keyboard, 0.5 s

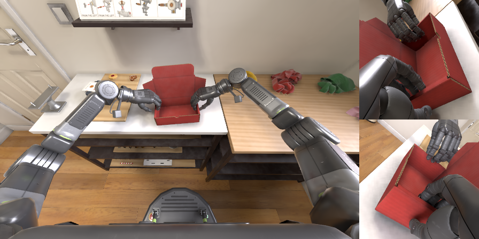R 99 482 430, -25 97 -1, -97 -25 -4, 14, tips 15 37 123, 21 66 124, 4 66 124, -12 67 121, -27 70 109. L -130 470 414, 19 96 22, -95 24 -21, 25, tips 15 -27 124, 21 -66 125, 4 -68 127, -13 -67 122, -28 -69 109. Base. Camera 536, 0 80 60, 100 0 0

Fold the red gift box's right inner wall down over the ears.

R> d8 r18 k1 j15 x4 index 0 -2 0 middle 0 -3 -1 ring 0 -2 0 little 0 -2 0 L> x11 middle 0 1 -1
